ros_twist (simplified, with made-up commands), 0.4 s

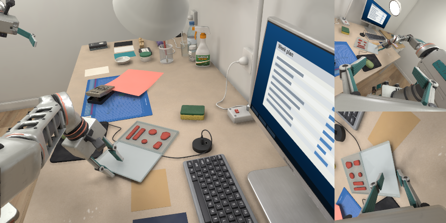R 453 -480 30, 36 -13 -93, -93 -12 -34, 45. L 528 35 338, -31 -91 -29, -89 17 43, 144. Camera 100 -976 582, 67 51 -54, 57 -82 -7

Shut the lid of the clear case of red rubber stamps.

right_twist: {linear: {x: 0.009, y: -0.001, z: 0.038}, angular: {x: 0.05, y: -0.32, z: 0.00}}
right_gripper: {position: 0.045}
left_twist: {linear: {x: 0.000, y: 0.000, z: 0.000}, angular: {x: 0.00, y: 0.00, z: 0.00}}
left_gripper: {position: 0.144}
